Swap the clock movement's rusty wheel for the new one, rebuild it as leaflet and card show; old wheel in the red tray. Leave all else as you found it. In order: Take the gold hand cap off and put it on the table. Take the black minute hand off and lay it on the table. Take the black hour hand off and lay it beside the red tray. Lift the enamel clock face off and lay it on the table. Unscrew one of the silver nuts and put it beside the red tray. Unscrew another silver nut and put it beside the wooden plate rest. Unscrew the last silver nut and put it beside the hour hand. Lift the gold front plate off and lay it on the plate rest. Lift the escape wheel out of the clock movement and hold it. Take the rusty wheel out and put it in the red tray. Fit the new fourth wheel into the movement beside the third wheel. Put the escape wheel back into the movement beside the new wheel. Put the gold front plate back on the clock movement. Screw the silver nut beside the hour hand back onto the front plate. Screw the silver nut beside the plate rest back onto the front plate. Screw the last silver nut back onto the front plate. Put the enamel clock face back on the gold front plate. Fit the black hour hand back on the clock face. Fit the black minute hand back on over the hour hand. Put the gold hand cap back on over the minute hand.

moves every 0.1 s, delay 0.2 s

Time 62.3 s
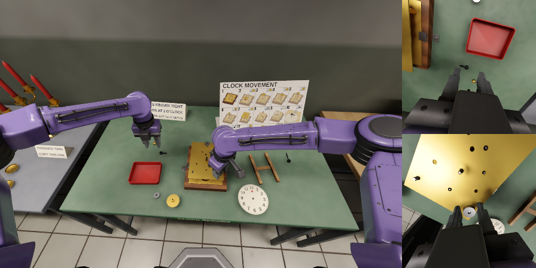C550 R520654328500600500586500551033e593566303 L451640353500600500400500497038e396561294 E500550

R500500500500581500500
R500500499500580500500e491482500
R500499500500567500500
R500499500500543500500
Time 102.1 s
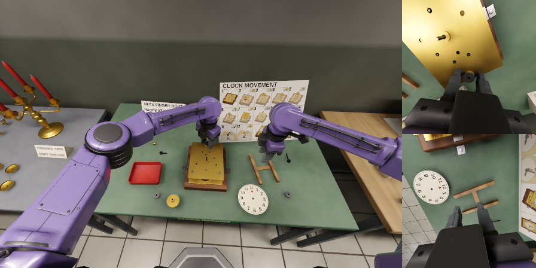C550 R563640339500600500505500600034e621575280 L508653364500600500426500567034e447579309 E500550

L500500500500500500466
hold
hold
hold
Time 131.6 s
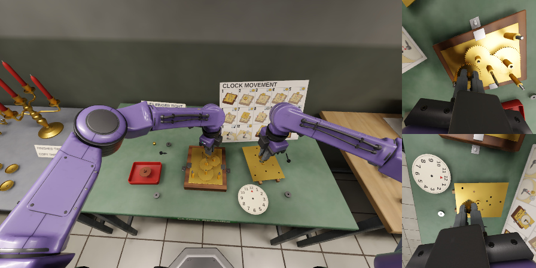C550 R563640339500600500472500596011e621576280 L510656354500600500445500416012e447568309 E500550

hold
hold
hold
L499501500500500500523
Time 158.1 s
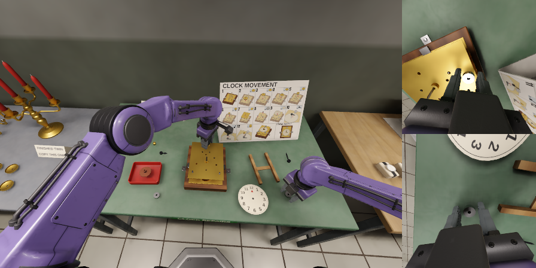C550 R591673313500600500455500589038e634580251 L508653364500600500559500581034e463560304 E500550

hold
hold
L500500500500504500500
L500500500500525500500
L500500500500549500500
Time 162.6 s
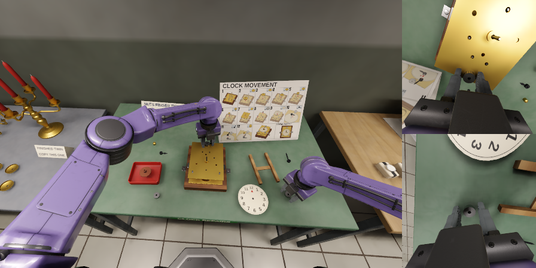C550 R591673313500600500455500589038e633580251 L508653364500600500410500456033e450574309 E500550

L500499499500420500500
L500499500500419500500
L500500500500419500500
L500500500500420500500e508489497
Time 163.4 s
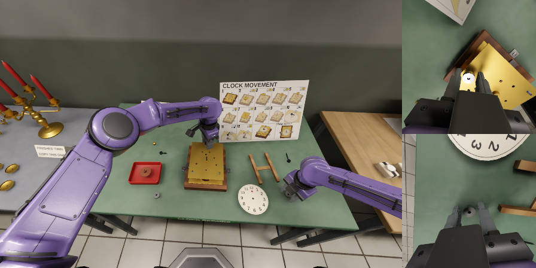C550 R591673313500600500455500589038e633580251 L508653363500600500562500422033e455566307 E500550

L500499500500420500500
L500499500500419500500
L500500500500419500500
L499500501500420500500
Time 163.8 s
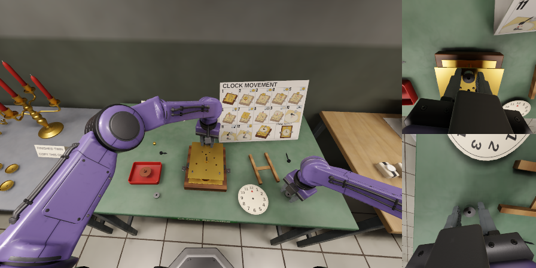C550 R591673313500600500455500589038e633580251 L508653363500600500600500500033e459562306 E500550

L500500500500433500500e510495496
L500499500500457500500
hold
hold
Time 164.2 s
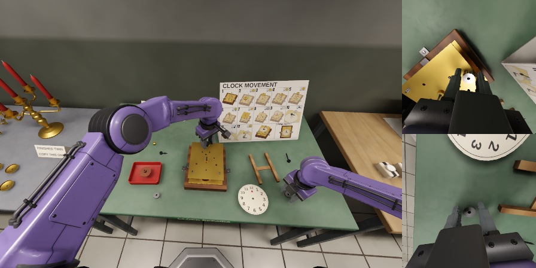C550 R591673313500600500455500589038e633580251 L508653364500600500567500574033e462560304 E500550

hold
hold
L500500500500500500467
hold
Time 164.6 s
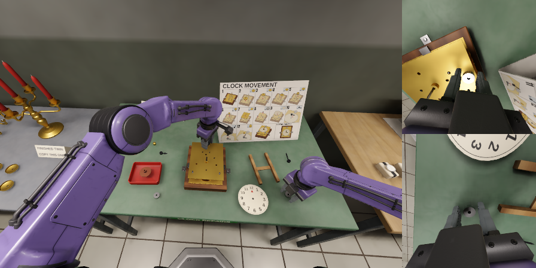C550 R591674313500600500455500589038e633580251 L508654364500600500559500581033e463560304 E500550

hold
hold
L500500500500504500500
L500500500500525500500
L500500500500549500500
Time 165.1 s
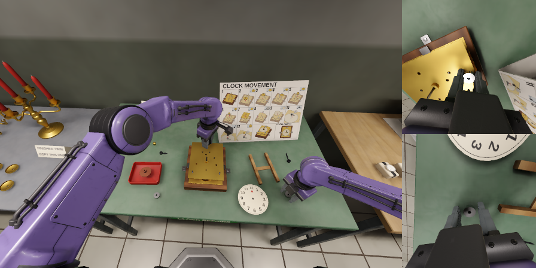C550 R591673313500600500455500589038e634580251 L508654364500600500559500581024e463561304 E500550

L500500500500568500500
L500500500500576500500e486508505
L500500500500579500500
L500500500500580500500
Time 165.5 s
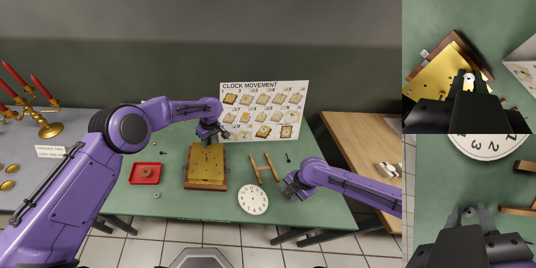C550 R591673313500600500455500589038e633580251 L508654364500600500591500541024e460562305 E500550

L500500500499580500500
L500500500499580500500e487513504
L500500500499580500500
L500500500499580499500
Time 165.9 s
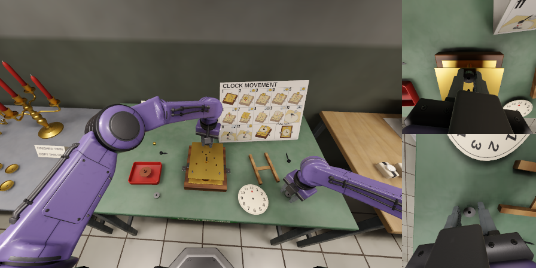C550 R591673313500600500455500589038e634580251 L508653364499600500589501455024e456565307 E500550

L500500500499581499500
L500500500499581499500e489514503
L500500500500580500500
L500500500500580500500
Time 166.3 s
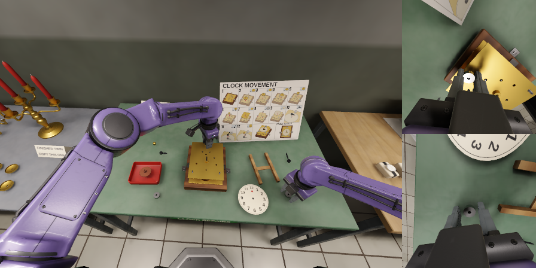C550 R591673313500600500455500589038e634580251 L508653364500600500520500402024e453569308 E500550

L500500500500580500500
L500500500500580500500e492513502
L500500500499580500500
L500500500499580500500
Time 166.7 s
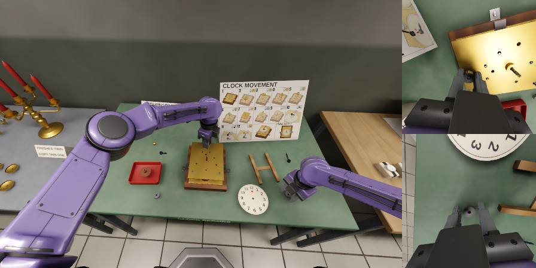C550 R591673313500600500455500589038e634580251 L508653364500600500436500423024e450572309 E500550

L500500500499581500500e496513500
L500500500500581500500
L500500500500581500500
L500500500500576500500e496513500
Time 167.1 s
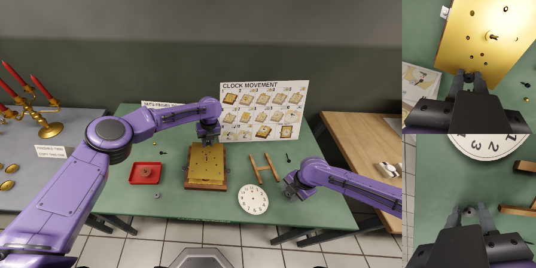C550 R591673313500600500455500589038e634580251 L508653363500600500400500502024e448576309 E500550

L500500500500555500500
L500500500500531500500
hold
hold
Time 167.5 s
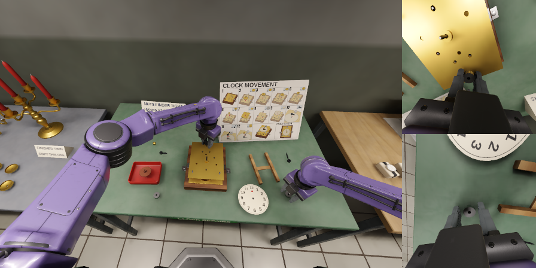C550 R591673313500600500455500589038e634580251 L508653363499600500429500571024e447579309 E500550

hold
hold
L500500500500500500510
hold
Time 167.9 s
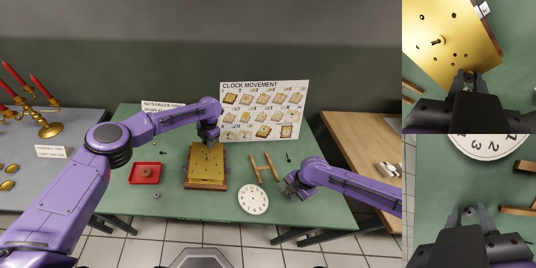C550 R591673313500600500455500589038e634580251 L508653363499600500434500575024e447580309 E500550

hold
hold
L500500500500487500500
L500500500500465500500
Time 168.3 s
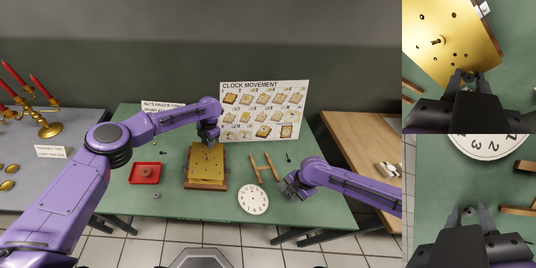C550 R591673313500600500455500589038e634580251 L508653364499600500434500575034e447580309 E500550

L500500500500443500500
L500500500500430500500e504490500
L500500500500425500500
L500499500500423500500
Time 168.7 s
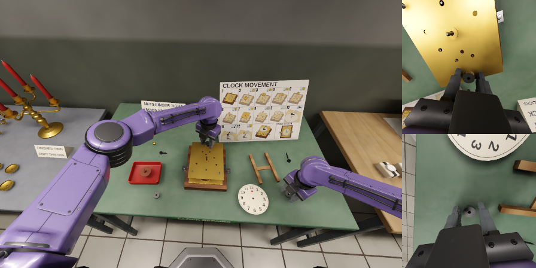C550 R591673313500600500455500589038e634580251 L508653364499600500406500534034e448577309 E500550

L500499500501423500500e503489500
L500499500501423500500
L500500500500423500500
L499500500500423500500e505491499
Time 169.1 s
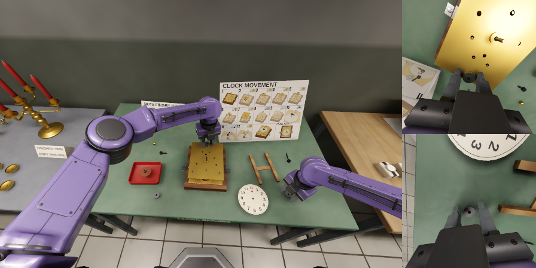C550 R591673313500600500455500589038e633580251 L508654364500600500413500451034e449574309 E500550

L499500500500423500500
L500500500500423500500
L500499500500423500500
L500499500500423500500
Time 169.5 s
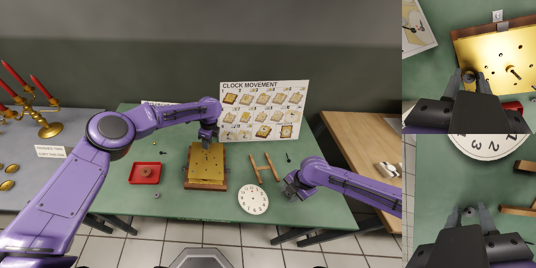C550 R591673313500600500455500589038e634580251 L508653364500600500480500402034e451570308 E500550

L500499500500423500500e508489497
L499500500500423500500
L499500500500423500500
L499500500500423500500
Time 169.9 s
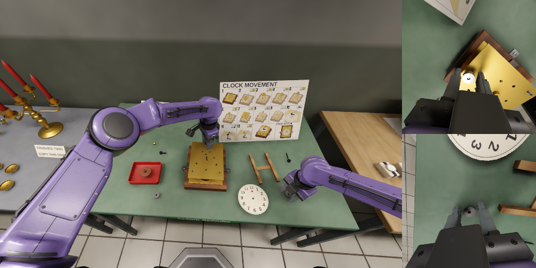C550 R591673313500600500455500589038e633580251 L508653364500600500561500421034e454566307 E500550

L500499500500423500500e510491496
L500499500500423500500
L500500500500423500500
L500500500500423500500
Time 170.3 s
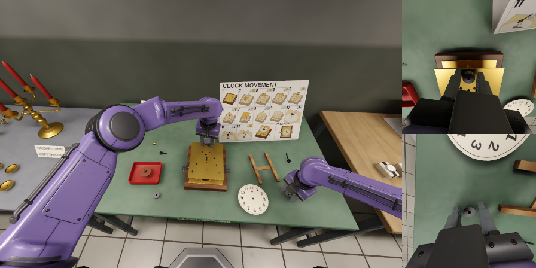C550 R591673313500600500455500589038e633580251 L508653364500600500600500495034e458563306 E500550

L500500500500422500500
L499500500500422500500e509494496
L500499500500436500500e503497498
L499499500500459500500
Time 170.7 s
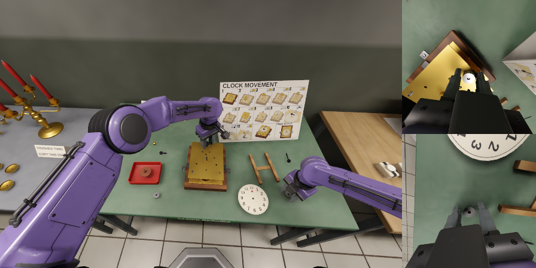C550 R591673313500600500455500589038e633580251 L508654364500600500568500573034e462561304 E500550

hold
hold
L500500500
hold
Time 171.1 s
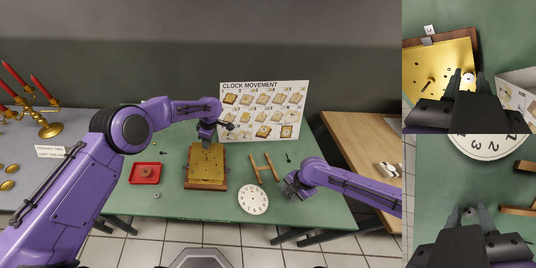C550 R591673313500600500455500589038e634580251 L508653364500600500539500592034e462560304 E500550

L500500500500500500467
hold
hold
hold
L500500500501504500500
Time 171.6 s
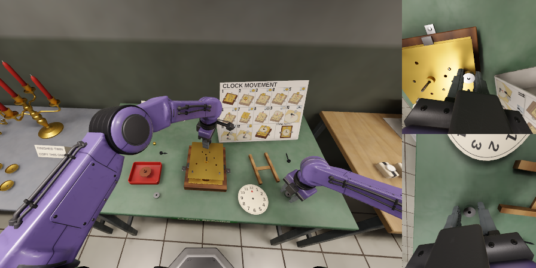C550 R591673313500600500455500589038e634580251 L508654364500600499538501592024e462561304 E500550

L500500500500525500500
L500500500500549500500
L500500500500567500500e486509506
L500500500500575499500
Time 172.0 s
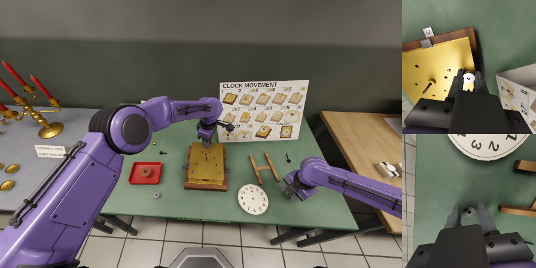C550 R591673313500600500455500589038e633580251 L508654364499600500557500582024e462561305 E500550

L500500500500578499500
L500500500499579500500
L500500500499580500500
L500500500499580500500
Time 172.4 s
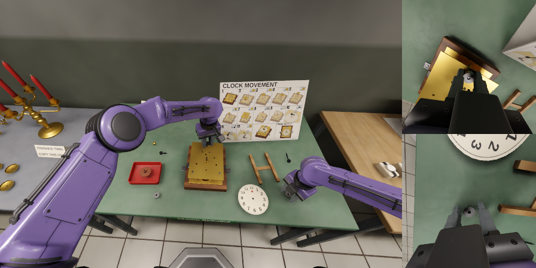C550 R591673313500600500455500589038e634580251 L508653364500600500599500511024e457564306 E500550

L500500500500580500500e487512504
L500500500500580499500
L500500500500580499500
L500500500499580500500
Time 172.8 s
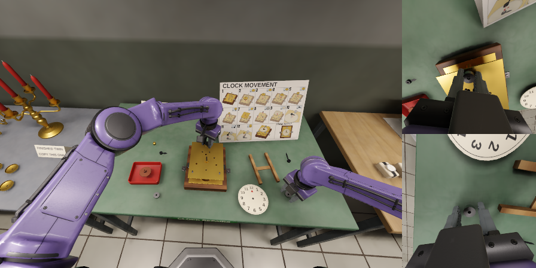C550 R591673313500600500455500589038e633580251 L508654364499600500571501429024e454567308 E500550

L500500500499579500500e491513501
L500500500499579500500
L500500500499580500500
L500500500499580500500e493513502
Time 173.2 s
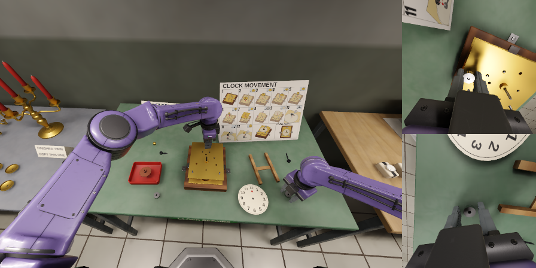C550 R591673313500600500455500589038e633580251 L508654364500600500490500401024e451571308 E500550

L500500500500580500500
L500500500500580500500
L500500500500580500500e495513501
L500500500499580500500
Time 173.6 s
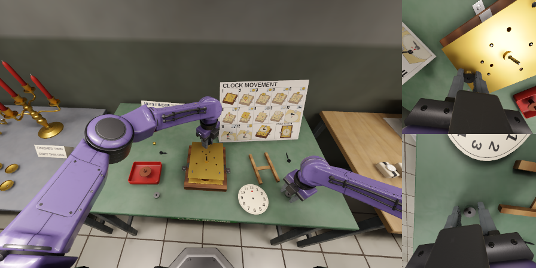C550 R591673313500600500455500589038e634580251 L508653363500600500416500446024e449574309 E500550

L500500501499579500500
L500500501500580500500e497512500
L500500501500580500500
L500500500500577499500
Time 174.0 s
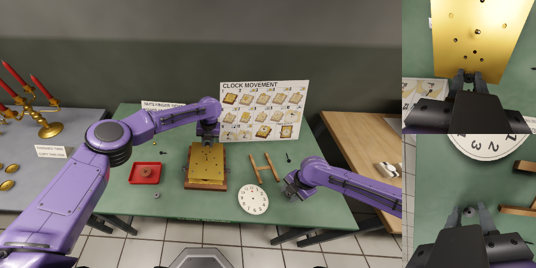C550 R591673313500600500455500589038e634580251 L508653364499600500405500530024e448578309 E500550

L500500499500556500500
L499500499500532500500
L499500500500514500500
L500500500
